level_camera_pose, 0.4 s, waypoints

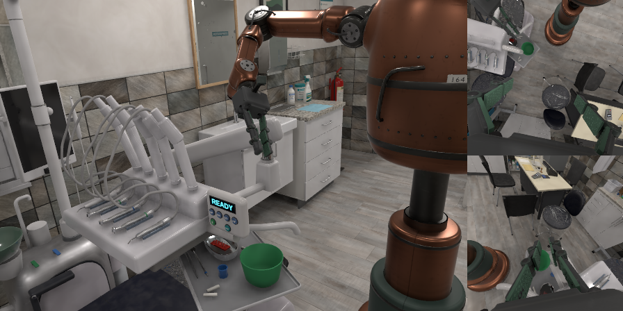R 59 286 854, 13 66 -74, -77 -40 -49, 22. L 128 -57 596, 0 100 0, 75 0 -66, 138. Camera 676, -2 34 94, 100 7 0
R515572463513566426423460451022 L532486399500600500575500434138

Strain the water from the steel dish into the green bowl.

R512592465488568428401485502022
